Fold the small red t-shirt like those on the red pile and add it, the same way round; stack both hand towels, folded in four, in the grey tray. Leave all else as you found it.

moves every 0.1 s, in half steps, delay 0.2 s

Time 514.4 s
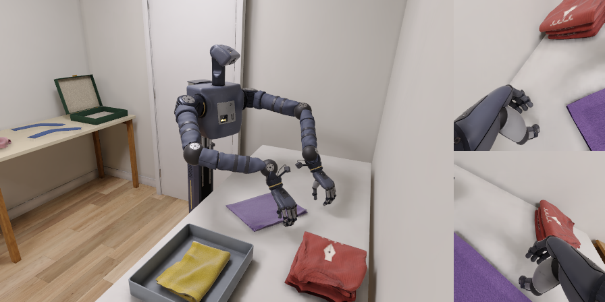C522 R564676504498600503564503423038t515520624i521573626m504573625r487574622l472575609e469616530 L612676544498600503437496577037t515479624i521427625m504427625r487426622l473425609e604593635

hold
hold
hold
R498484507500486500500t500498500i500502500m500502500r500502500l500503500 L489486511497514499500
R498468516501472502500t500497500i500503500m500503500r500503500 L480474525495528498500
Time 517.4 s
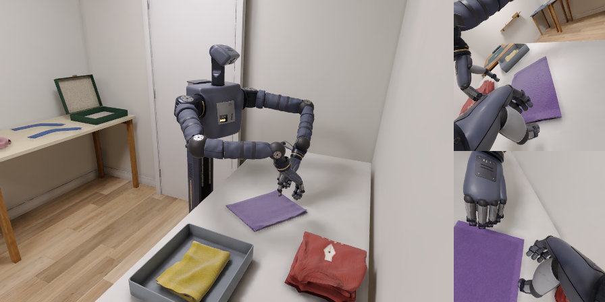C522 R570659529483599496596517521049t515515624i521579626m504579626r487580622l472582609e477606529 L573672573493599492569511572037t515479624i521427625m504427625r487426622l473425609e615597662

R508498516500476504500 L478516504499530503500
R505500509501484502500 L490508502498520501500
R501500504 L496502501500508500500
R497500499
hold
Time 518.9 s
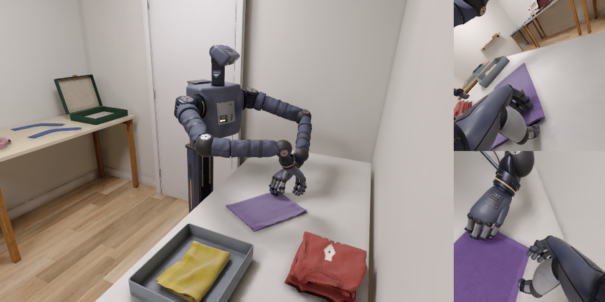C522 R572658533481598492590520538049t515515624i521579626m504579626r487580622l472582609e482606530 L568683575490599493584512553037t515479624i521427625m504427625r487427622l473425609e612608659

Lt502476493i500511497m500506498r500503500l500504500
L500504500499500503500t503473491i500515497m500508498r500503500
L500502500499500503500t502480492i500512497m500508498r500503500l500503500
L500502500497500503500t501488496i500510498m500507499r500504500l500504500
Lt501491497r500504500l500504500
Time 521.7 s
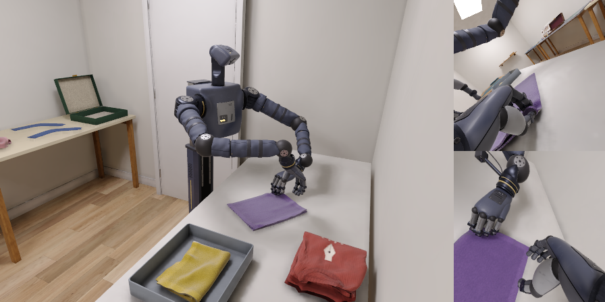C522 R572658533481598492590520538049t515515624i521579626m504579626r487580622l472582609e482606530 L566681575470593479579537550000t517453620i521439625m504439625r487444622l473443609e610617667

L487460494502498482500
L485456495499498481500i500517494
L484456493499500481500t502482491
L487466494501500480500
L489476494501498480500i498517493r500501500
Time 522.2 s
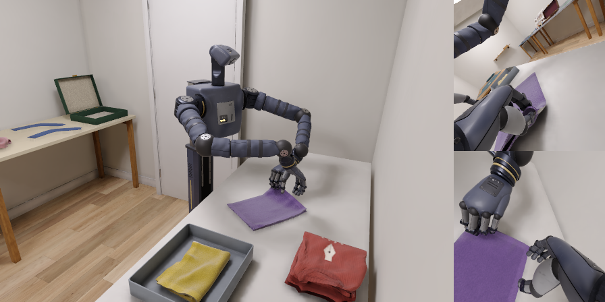C522 R572658533481598492590520538049t515515624i521579626m504579626r487580622l472582609e482606530 L564671573486597479583523551000t517454620i522439626m505439626r487445622l473444609e614604664

L494486496499498487500l500501500
L497494499
hold
hold
hold
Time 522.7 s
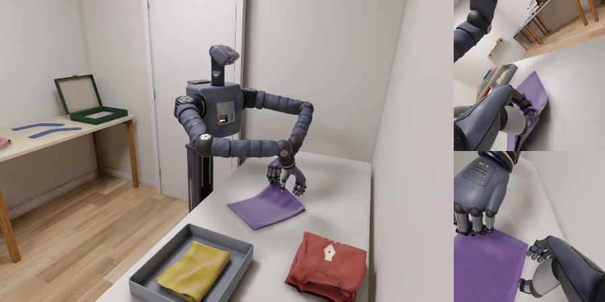C522 R572658533481598492590520538049t515515624i521579626m504579626r487580622l472582609e482606530 L563667572497598479584513552000t516453620i521439625m505439626r487446622l473444609e615597661

hold
R525510527499492509500
R553520553498484518500e587488541
R567522566497480520500
R563524562495482521500
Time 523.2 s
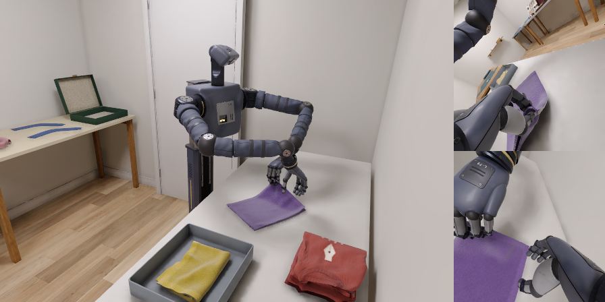C522 R577660538476597491587526543049t515515624i521579626m504579626r487580622l472582609e491605534 L562667572497598479585513552000t516453620i521439625m505439626r487446622l473444609e615597661

R540534542498488516500
R520544518501496513500
R512550504500500511500
R512548504500500511500
R508542503
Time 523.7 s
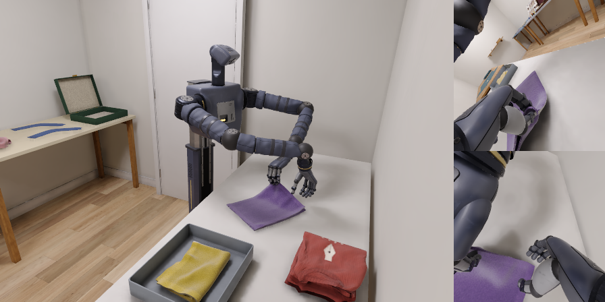C522 R587670547462592487578539550049t515515624i521579626m504579626r487580622l472582609e511606551 L563667572497598479585514552000t516453620i521439625m505439626r487446622l473444609e615597661

R501534502
R497530497
R493526494
R491516493
R486506491 L501500502
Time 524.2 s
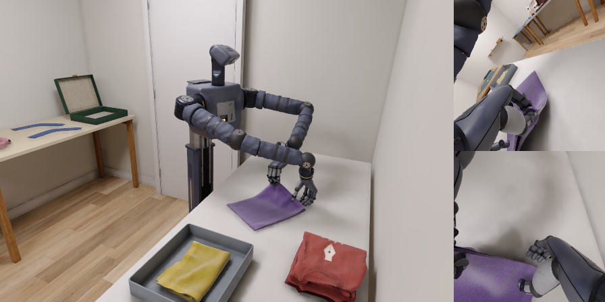C522 R587679547460591487577541550049t515515624i521579626m504579626r487580622l472582609e515609557 L563667572497598479585514552000t516453620i521439625m505439626r487446622l473444609e615597661

R484500491
R481500490
R483500489
R483500489
R483498489
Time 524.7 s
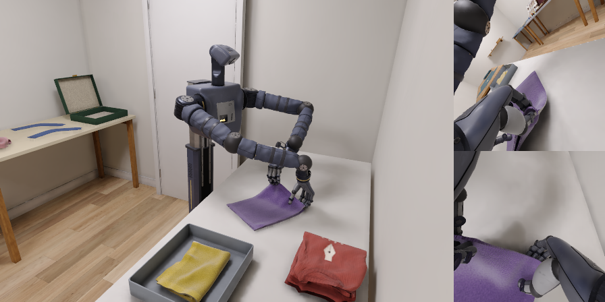C522 R583680545460591487577541550049t515515624i521579626m504579626r487580622l472582609e510611552 L563667572497598479584514552000t516453620i521439625m505439626r487446622l473444609e615597661

R483498489
R489500494
hold
hold
hold
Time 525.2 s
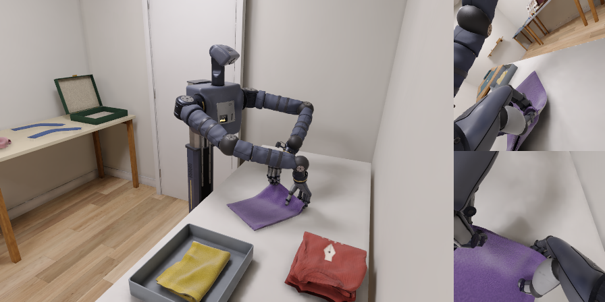C522 R580680543460591487577541550049t515515624i521579626m504579626r487580622l472582609e506611548 L563667572497598479584514552000t516453620i521439625m505439626r487446622l473444609e615597661

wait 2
Rt500502500i500499500m500499500r500499500
R503498501t500506500i500495500m500495500r500495500l500495500
R503498503
R504498505t500505500i500495500m500495500r500495500
R504498505t501503500m500499500r500494500l500494500
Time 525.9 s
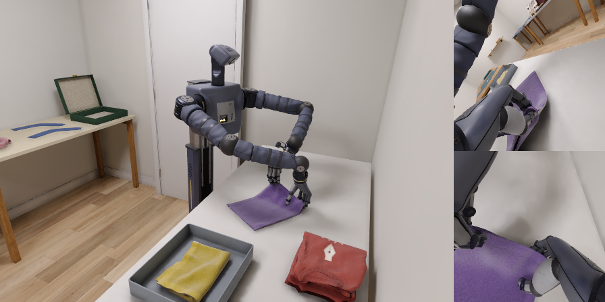C522 R580680543460591487577541550041t515519624i521575626m504575626r487576622l472578609e507611549 L563667572497598479584514552000t516453620i521439625m505439626r487446622l473444609e615597661

R503498503t501513498i500493499m500496499r500494500l500494500
R503498503502500499500t500505500i500494500m500495500r500495500
R503498503t500503500i500495500m500495500r500494500l500495500
R503498503t500501501i500496500m500496500r500495500l500495500
R501496504501500497500i500496500m500495500
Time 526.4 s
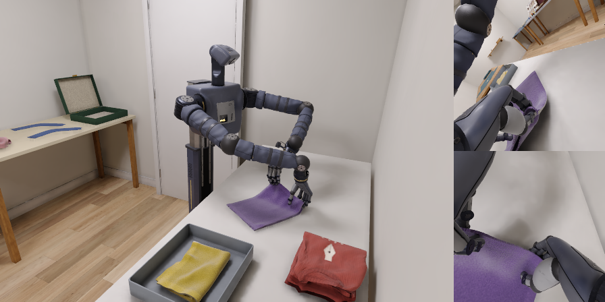C522 R581680544460591488577540550026t515527624i521567625m504569625r487568622l472570609e508611550 L563667572497598479584514552000t516453620i521439625m505439626r487446622l473444609e615597661

R501496504t500503500i500495500m500495500r500494500l500495500
R503500501t500504500i500496500m500495500l500494500
R503500503t500504500i500495500m500495500r500494500l500494500
R503500503t500504500i500495500m500495500r500494500l501494500
R503500503501500497500t500504500i500495500m500495500r500494500l501494500
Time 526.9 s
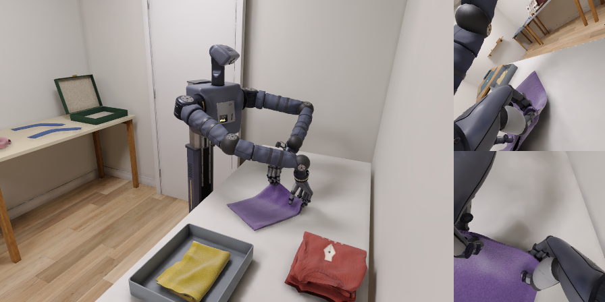C522 R582679545461591488577539550015t515532624i521561625m504562625r487560622l472562609e508611550 L563667572497598479584514552000t516453620i521439625m505439626r487446622l473444609e615597661

R503500503t500505500i500495500m500495500r500494500l500494500
R503500501t500505500i500495500m500495500r500494500l500494500
R503500503t500506500i500494500m500495500r500494499l500494500
Rt500507499i500494499m500494499r500495499l500495500
Ri500492498m500494499
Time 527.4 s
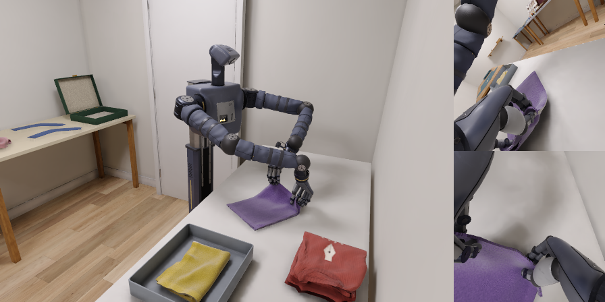C522 R583679545462592489578538550005t515535625i521555626m504555626r487550622l472552610e508611550 L563667572497598479584514552000t516453620i521439625m505439626r487446622l473444609e615597661

R500500500t500504499m500493499
Ri500497499m500493499
Rt501518494i499492497m501495497
Rt502531488i498486494m501493495
Rt504539482i497480491m501491494
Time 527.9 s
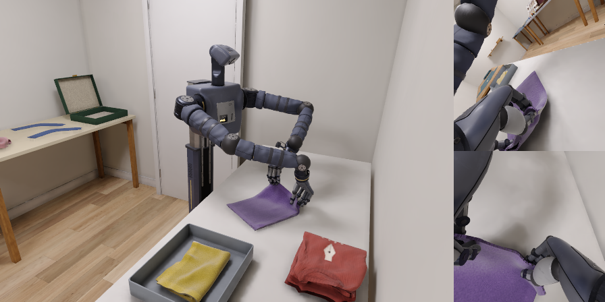C522 R583680545462592489578538550003t516533626i522552626m503551627r487547621l472549609e508611550 L563667572497598479584514552000t516453620i521439625m505439626r487446622l473444609e615597661

hold
hold
hold
R487470488503500492500e468484461 L489490494501500497500e500480483
R474440478506500487500e439478436 L479480489504500494500
R466432473507502484500i497481491 L475478486504498494500
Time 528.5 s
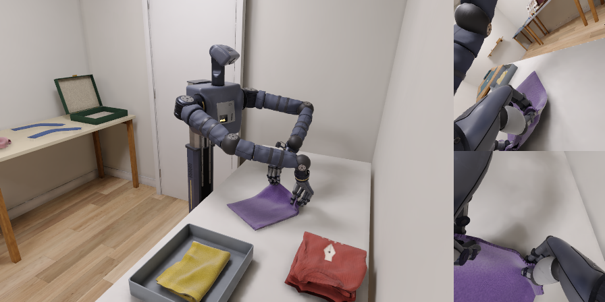C522 R583677545464593490578536551001t516536625i522552626m503553626r487547621l472549609e506610547 L562666572497598479585513552000t516453620i521439625m505439626r487446622l473444609e615595660

R470440477507502484500 L476480488504498494500
R478450483507502484500 L484484493504500494500
R484460487507502484500 L490486495504500494500
R487474490508502486500 L492492497504498494500
R491484493506500487500t504536483 L492494497502498495500
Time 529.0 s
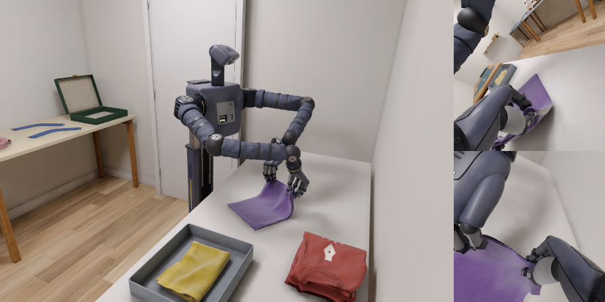C522 R576663539478597496583521551001t515537625i521552626m502553626r487547621l472549609e490607535 L557662569503599483585506553000t516453620i521439625m505440626r487446622l473444609e613587653

R494494496503500492500
L498500501502500499500
R503500501502500499500
hold
R500500500500500500500
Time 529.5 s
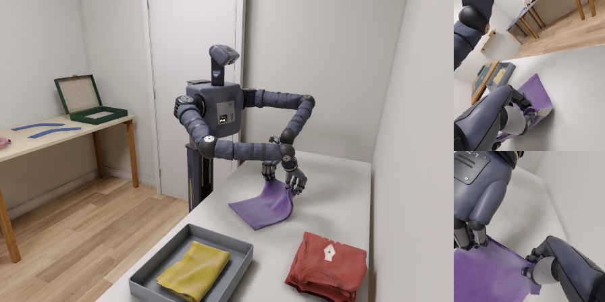C522 R575661539484599499585514551001t515537625i521553626m502553626r487547621l472549609e486609533 L557661569506599485584503554000t516454620i521439625m505440626r487446622l473444609e613585650

L499498498
hold
hold
L501500502
hold
R495496498 L496498500
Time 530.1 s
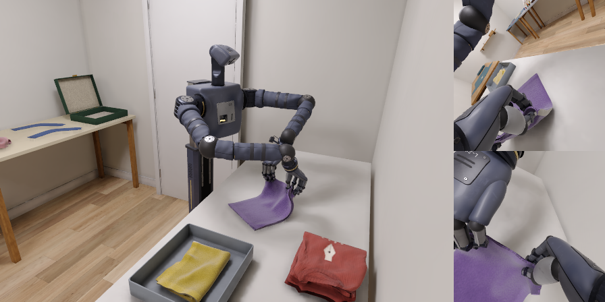C522 R575661539484599499585514551001t515537625i521553626m502553626r487547621l472549609e486609533 L557661569506599485584503554000t516454620i521439625m505440626r487446622l473444609e613585650

R473486487501500497500 L476488488501500497500
R451478472502502493500 L456478474504500494500
R439480464503502492500 L443478469506500493500e470462439
R437486464505502492500 L440486467506500493500
R440496467506502489500e427504483 L442496467505500492500
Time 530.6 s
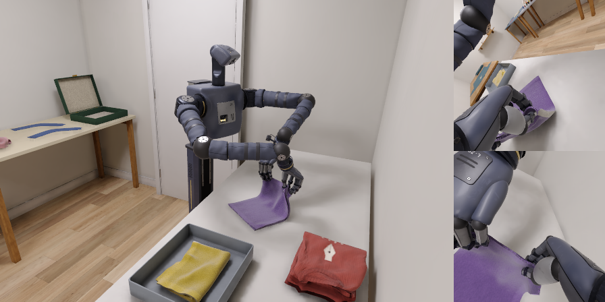C522 R567657534488599500586510551001t515537625i521553626m502553626r487547621l472549609e476609529 L549657565508599488584499554000t516454620i521439625m505440626r487446622l473444609e609580642

R443504469508502486500 L442506467508500488500
R443510469508502486500 L442510467508500488500
R445516470508504486500 L442514467508500488500
R451518472506504487500 L448516471509500490500e443494443
R459520477505502490500 L457520478507500491500e446498450
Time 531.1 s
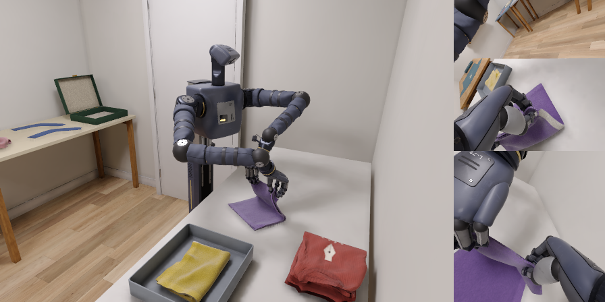C522 R552659525500600506587497549001t515537625i521553626m502554627r487547621l472549609e456612526 L534659556518598495584487553000t516454620i521440625m505440626r487446622l473444609e595576623

R465522481505500490500 L464522480505500492500e454508460
R467526483505502490500 L465526481505500492500e461528466
R467530483505502492500 L465528481505500492500e465542471
R467532481505502490500 L465532481505500492500e466548473
R464540480505502490500e480512504 L464540480505500492500e458560474
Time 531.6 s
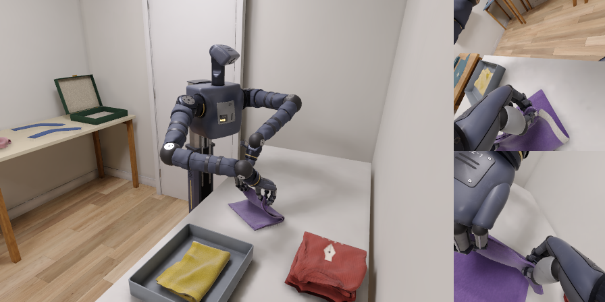C522 R543665520510599511587486547001t515538625i521553626m502554627r487547621l472549609e445616528 L524665550526596502582477552000t516454620i521440625m505440626r487446622l473444609e583581612

R462548480506502487500e469522514 L462546478507500491500e451570474
R467546483506502487500 L465544481507500491500e451562478
R473538487506502487500 L473538487507500491500e455552483
R486520492 L486520492e473530491
L495506498
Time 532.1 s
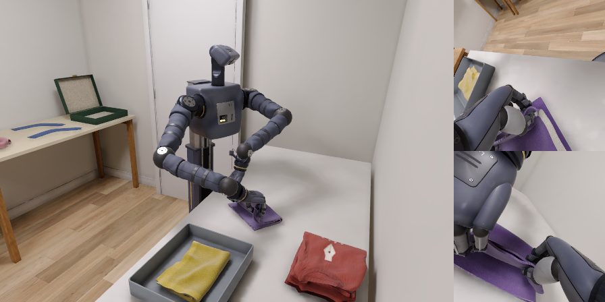C522 R534676515522596515586474544001t515538625i521553626m502554627r487547621l472549609e437622532 L515676545534594509580466550000t516454620i521440625m505440626r487446622l473444609e571597606

L501500502
hold
hold
hold
hold
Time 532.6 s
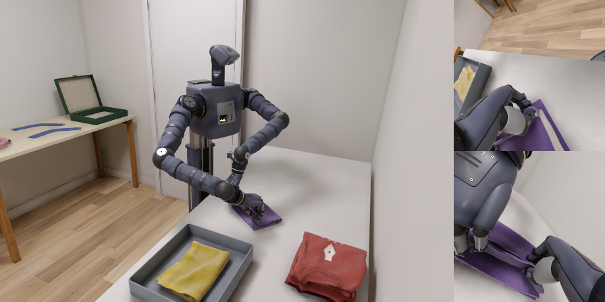C522 R534677515522596516586473544001t515538625i521553626m502554627r487547621l472549609e437622532 L514677545535593509580466550000t516453620i521440625m505440626r487446622l473444609e569598606

R503498501 L503498503
R512486508 L513488510e516502507
R522476517 L521476515e529506514
R526470522 L527470520e538508522
R525472520 L525472520e534514521
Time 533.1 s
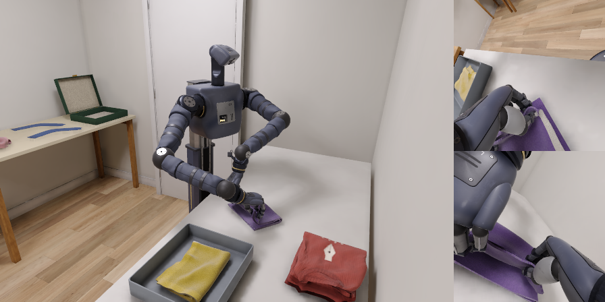C522 R536675516522596516586473544001t515538625i521553626m502554627r487547621l472549609e438621532 L516675547535593509580466550000t516453620i521440625m505440626r487446622l473444609e573599608

R510488509 L511490511e513522512
R494512500 L496512501e494526502
R487522494 L487522494e484528498
R486522492 L484522493e481528496
R488520496 L489520494e482528498
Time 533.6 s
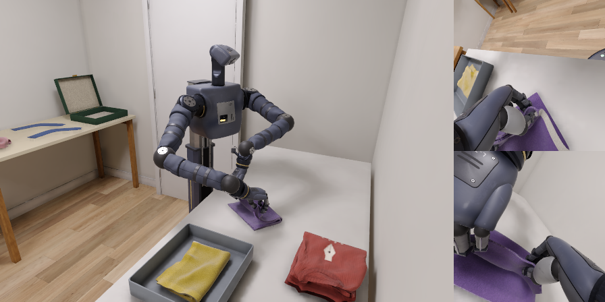C522 R538674519522596516586473544001t515538625i521553626m502554627r487547621l472549609e438621532 L518674549535593509580466550000t516453620i521440625m505440626r487446622l473444609e576604611

R490520497 L490520497e485526499
R493512498 L493512498e489516498
R497504499
R499500498 L500500500
hold
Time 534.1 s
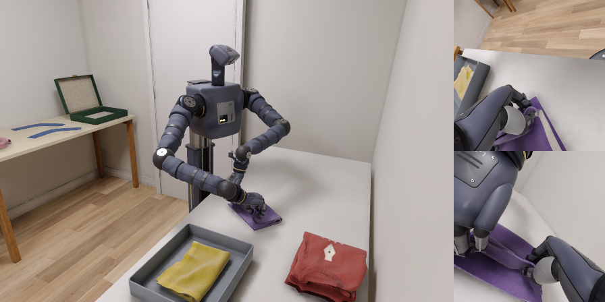C522 R535677518523596516586473544001t515538625i521553626m502554627r487547621l472549609e437623532 L516677548535593509580466550000t516453620i521440625m505440626r487446622l473444609e573609610

hold
hold
R497500499t504534484 L497500499
R497500497t502525489i499486494m502493495r500504501l500504500 Lt501490496i500512496m500507497r500497500l500497500e494514500
R495500498t501507496i500500498m502502497r500507500l499509500 L495500498t499505502i500503499m500501499r500493500l500494500e493520503
R495500498t500494499i500509500m501509499r500511500l500515500 Lt499516504i500497500m500497499r500490500e493520503
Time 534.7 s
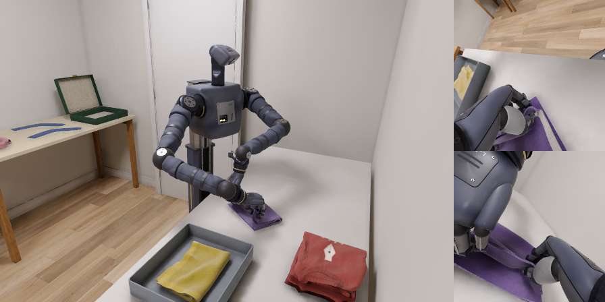C522 R535677517522596516586473544001t515538625i521554626m502554627r487548622l472550609e437623532 L516677548535593508580466550000t516454620i521440625m504440626r487446622l473444609e573610610

R495500498t500491500i501512500m501508499r500514501l500510500 L497500499t498518504i500496500m500496499l500493500e493518503
R494500496t499494501i500504499m500503500r500506500l501504500 L497500497i500496500m499497500r500496500l500495500e492514501
R494500496t500490500i500507499m500507500r501509500l501508500 L495500498t500513500i500490500m500491500r500491500l500489500e490510497
R492498497t500489500i500510499m500511500r500512499l499512500 L492498497t500510500i500490500m500490500r500491500l500488500
R492498497t500490500i500510500l500512500 L492498497t500507500m500492500r500492500l500491500
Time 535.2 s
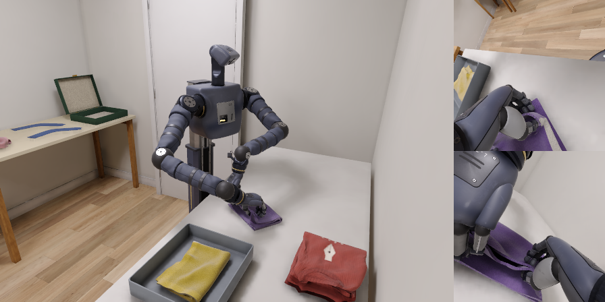C522 R533677516522596516586473544018t515530625i521564625m504563625r487562622l472564610e436622532 L515678547535593509580466550024t515473624i521434625m504435625r487434622l473433609e571614611

R493498498 L492498497i500497500
R495498498r500502500 L493498498
R494496496t500497500i500502500m500502500r500503500l500503500 L495498498t500503500i500497500m500497500r500497500l500497500
R494492496498500505500t500496500i500504500m500504500r500504500l500504500 L494492496497502503500t501504500i500496500m500496500r500496500l500496500
R494484496495500510500 L494484496495502508500
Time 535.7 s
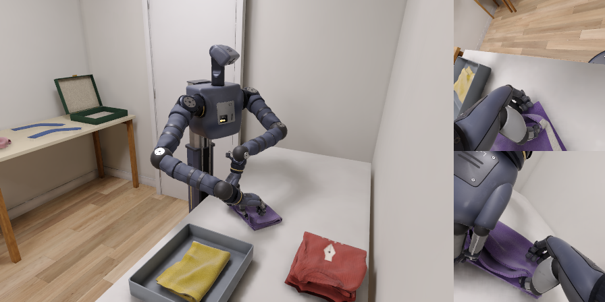C522 R531677515522596515586473544040t515519624i521574625m504574625r487575621l472577610e435622532 L513677546535593508580466550041t514481624i521425625m504425625r487425622l473423610e569614610

R494480496494500511500 L494480496494502513500t500502500
R494480496492500514500 L495478498492500514500
R503472497492500514500 L503472501492502514500
R513466499491500516500 L514466503493502516500
R519462504491500516500 L519464505494502517500
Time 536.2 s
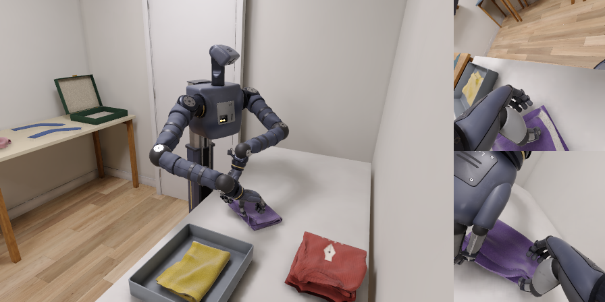C522 R530672514512599510588485545046t515517624i521577625m504577625r487578621l472580610e435617530 L511672545525597502583477550046t515484624i521423625m504423625r487422622l473421610e573615613

R521464505491498516500 L522464507492502518500
R534474510491498516500 L535474512492502518500
R549484515492500518500 L550486519494502517500
R557490519492500518500 L559492520494500517500
R554492518491500516500 L556494521494500517500
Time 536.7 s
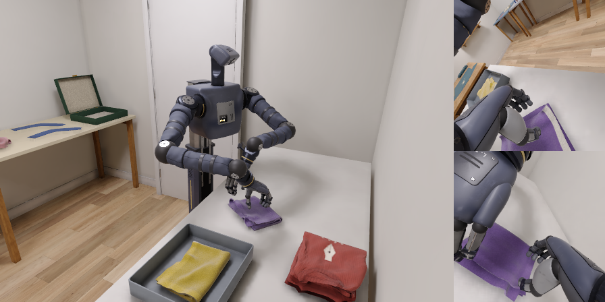C522 R537664516496600502589502546046t515517624i521577625m504577625r487578621l472580610e445612527 L519664547509599495587495549046t515484624i521423625m504423625r487422622l473420610e585617622

R532496511 L534496515
R510498505
Re501492497
L497500497500500500500
hold
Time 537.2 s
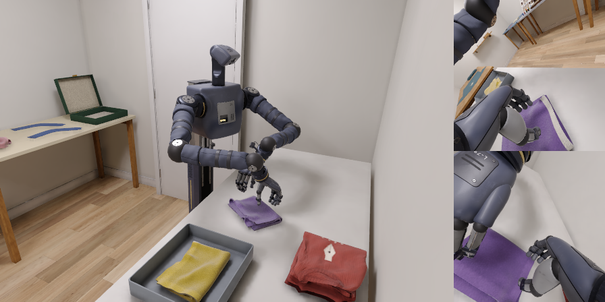C522 R545663518489599498588511546046t515517624i521577625m504577625r487578621l472580610e454610526 L526663550501600493587503549046t515484624i521423625m504423625r487422622l473420610e591619629

hold
hold
hold
hold
R498502501 L498500501
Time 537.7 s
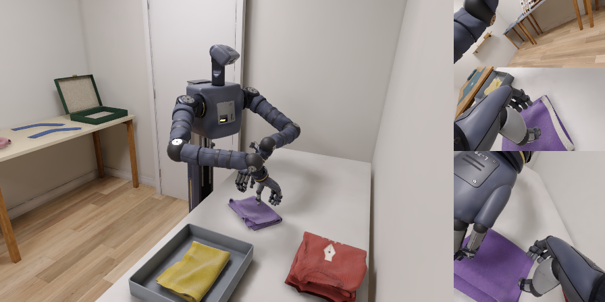C522 R545663518489599498588510546046t515517624i521577625m504577625r487578621l472580610e454610526 L526663550501600492587503550046t515484624i521423625m504423625r487422622l473420610e591619630

hold
hold
hold
R521520511495498504500 L528520511499500509500
R543540522492496507500 L556542521497502520500
R557550530491496510500 L570554526497502525500
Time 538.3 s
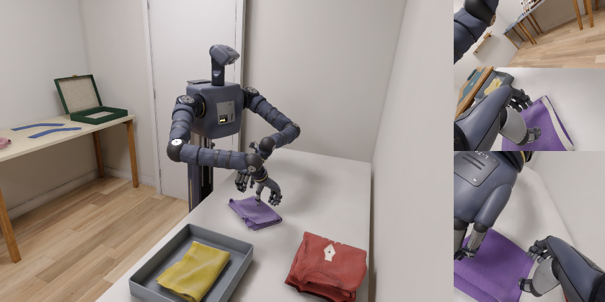C522 R545664518489599498588511546046t515517624i521577625m504577625r487578621l472580610e456611526 L526664550500600492587504549046t515484624i521423625m504423625r487422622l473420610e592621632

R554548528490498508500 L565550524498500522500
R531540518493500505500 L538540515499500513500e507524534
R506530504 L510532505e501512513
R497526497 L497528499
R497526499 L497526499
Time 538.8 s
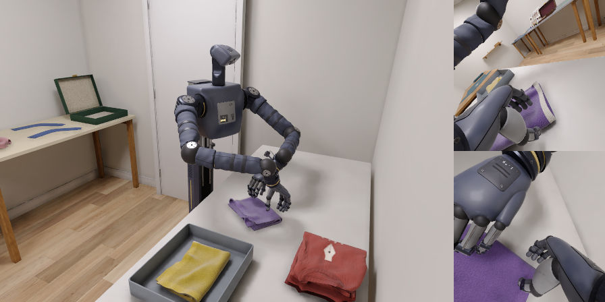C522 R556676524482598491586520547046t515517624i521577625m504577625r487578621l472580610e468615529 L540676556483598490585520548046t515484624i521423625m504423625r487422622l473420610e595629644

R501526502 L501526502
R501524502t500505500i500496500m500496500r500496500l500498500 L501526502t500495500i500504500m500504500r500505500l500503500
R500516500498498501500i500495500m500495500r500495500l500497500 L498516501499500503500i500505500m500505500
R497506497497500503500t500502500i500499500m500499500r500495500l500496500 L497506499498500505500i500505500l500503500
R497502497498500505500t501510498i500497499m500499499r500495500l500494500 L497506499498500505500t501493499m500501500r500505499l500505500
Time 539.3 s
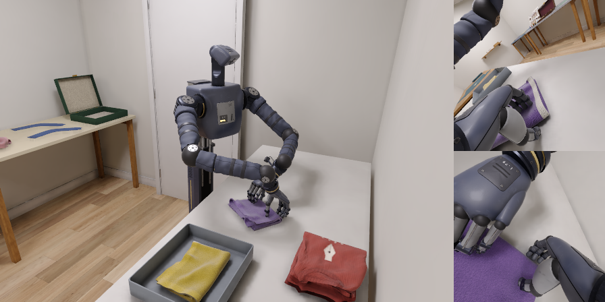C522 R555682524482598491586520547042t515518625i521575625m504575625r487576621l472579610e468618530 L539682555483598490585520548043t515482624i521424625m504424625r487425622l473422610e593632644

R497502499498500505500t502521495i500491498m500496499l500495500 L497506499498500505500t501482496i500509498m500504499l500506500
R497502497496500506500t503530491i499485497m500492498 L497506499498500505500t503471491i500515496m500507498r500504500
R497502497497500508500t503527491i499487497m500492498r500498500l500498500 L497504499496500506500t502473491i500516496m500509498r500504500l500504500
R497502499497500508500t502519493i500489498m500493499r500496500l500496500 L497504499497500508500i499513497m500508498r500504500l500504500
R499502498497500508500t501515494i500490497m500494499r500495500l500495500 L497506499497500508500i499512497m500508499r500505500l500504500
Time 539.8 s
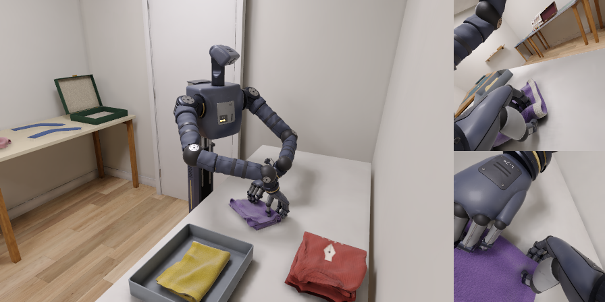C522 R554682523478597487585526546013t517539620i520564623m504569624r487570621l472572610e470617530 L538682555478597487584526547013t516460620i521434624m504430624r487430622l473429610e592634645

R499502496495500508500i500489497m500494499r500495500l501495500 L497506499497500508500t501488496i499513497r500505500l500504500
R497504497495500508500t501516494i500488497m500494499r500496500l501496500 L497506499497500508500t501487495i500514497m501508499l500503500
R496504495495500508500t501516493r500497500l500497500 L497506499497500508500t501486494i500515496m501508498r500504500l500503500
R496504495495500508500t501517493i499487497m501494499r500497500l500497500 L496506500497500508500t501485494m501508498r500504500l500503500
R496504495496500506500t501518492i499486496m501493498r500497500l500497500 L496506500498500505500t501484493i500516495m500508497r500504499l500503500
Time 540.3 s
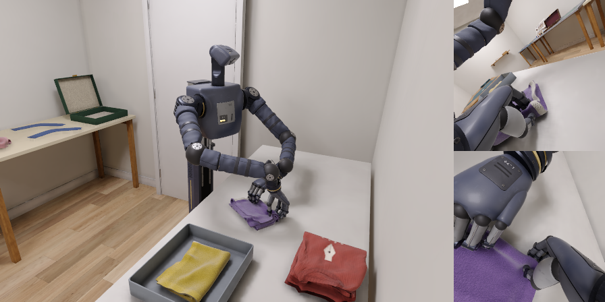C522 R553682523471594484583534545007t517541621i521563624m504564624r487564621l473565610e473615530 L538682554471594483582534546007t517457620i520435625m504435625r487435622l473435610e590637647

R496506495r500497500 L493508498r500504499
R494506496t501520491i499485495m500493498r500497500l500498500 L493508498t501484493m500509497l500502500
R493506494 L493508498
Li499517495r501503500
R495506493m500493498r500498500l500499500 L494510500
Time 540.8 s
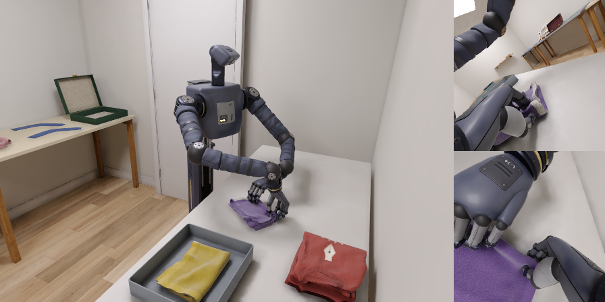C522 R552683522468593482581537544006t517541621i521563624m504562624r487560622l472561610e473615530 L537682554468593481581537546006t517457620i521436625m504436625r487438622l473438610e589639647

Rt502521491i500484495 L496510500t501483492l500501500
R496506495 Lt501482492i500517494m501509497r500503499l500502500
Rm501493497r501498500l500499500
Rt501522490i499483494m501492497l500498500
Rr500497499 Li499518494r500503499
hold
